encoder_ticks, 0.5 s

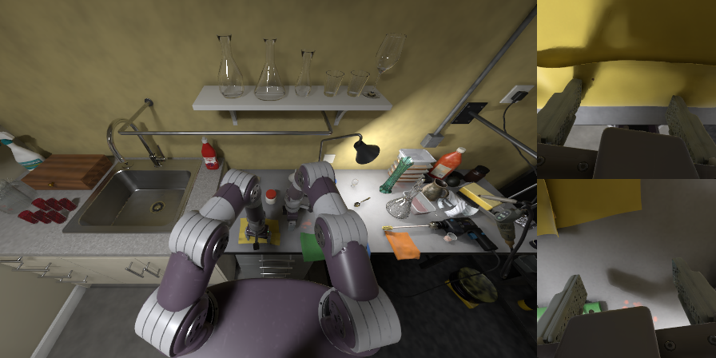R joints -10 66 8 86 0 20 -80, 488 -114 850, 0 0 -100, 100 0 0, 94. L joints -23 54 31 88 -1 7 13, 395 48 831, 1 0 -100, -20 -98 0, 92. Torso joints 820. Base. Head 0 48. Camera 22 -1 1694, 67 0 -74, 0 -100 0
1935,2804,2136,3022,2048,2279,1134,94,1787,2658,2399,3049,2037,2127,2191,92,820,0,0,2048,2047,2594

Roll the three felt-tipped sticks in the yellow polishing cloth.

1935,2803,2136,3023,2048,2279,1134,94,1794,2650,2388,3044,2038,2150,2216,92,820,0,0,2048,2046,2594
